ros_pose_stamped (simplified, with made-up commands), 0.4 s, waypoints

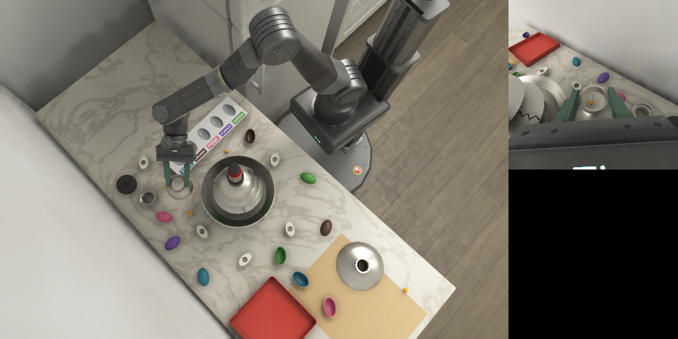R 689 -43 170, 52 66 -54, 79 -61 0, 47. Camera 672 336 1266, -17 -24 -96, -81 59 0
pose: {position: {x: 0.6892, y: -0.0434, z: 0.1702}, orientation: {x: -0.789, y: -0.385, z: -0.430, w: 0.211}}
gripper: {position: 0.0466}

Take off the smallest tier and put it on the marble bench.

pose: {position: {x: 0.7016, y: -0.0545, z: 0.0771}, orientation: {x: -0.789, y: -0.385, z: -0.430, w: 0.210}}
gripper: {position: 0.0395}
